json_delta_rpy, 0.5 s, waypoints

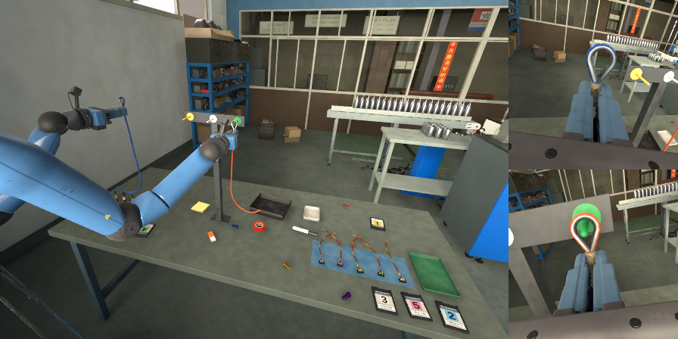R 788 -240 509, 97 24 0, 24 -97 0, 9. L 552 111 595, 100 -1 0, -1 -100 0, 9. Base. Camera 4 -779 802, 79 44 -43, 50 -87 3

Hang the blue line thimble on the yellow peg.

{"right": {"position": {"x": 23.1, "y": 6.3, "z": -4.0}, "rotation": {"roll": 0.0, "pitch": 0.1, "yaw": -0.1}, "grip": 0.00}, "left": {"position": {"x": 0.1, "y": -0.1, "z": 0.0}, "rotation": {"roll": -0.1, "pitch": -0.1, "yaw": 0.0}, "grip": 0.00}, "base": {"forward": -0.1, "left": 0.1, "turn_left": 0.0}}
